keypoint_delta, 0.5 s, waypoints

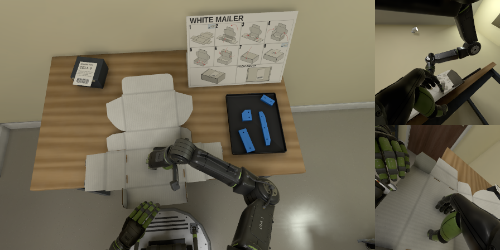R -90 916 173, 15 99 -1, -99 15 8, 56, tips 15 12 125, 21 83 125, 4 82 125, -12 83 122, -28 84 109. L -121 924 8, 58 41 71, -26 91 -31, 56, tips 15 -11 124, 21 -82 126, 4 -82 125, -13 -83 122, -27 -84 109. Base. Camera 938, 0 93 36, 100 0 0

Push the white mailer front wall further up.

R500508500510496498501501498t500500500i500501501m500500500l500500500 L505506502498496504496504501t500500500i500500500m500500500r500499500 B500500500
